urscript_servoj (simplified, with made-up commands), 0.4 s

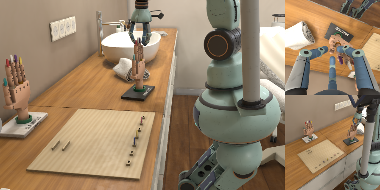R joints 31 -2 118 5 56 -110, 313 -187 239, 1 -1 -100, 23 97 -1, 28, tips 0 -22 146, 19 11 146, -19 11 147. Torso joints 272. Base. Camera 150 1108 482, 12 -93 -36, -99 -12 -1
servoj([0.5452, -0.0295, 2.0532, 0.0830, 0.9807, -1.9266])
rq_move(204)
set_thumb([0.000, -0.022, 0.146])
set_index([0.019, 0.011, 0.146])
set_middle([-0.019, 0.011, 0.147])
set_torso([0.272])
set_base([0.000, 0.000, 0.0000])

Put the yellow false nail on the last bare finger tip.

servoj([0.4685, -0.1383, 1.9970, 0.0643, 1.1458, -1.7122])
rq_move(221)
set_thumb([0.000, -0.018, 0.146])
set_index([0.015, 0.009, 0.146])
set_middle([-0.015, 0.008, 0.147])
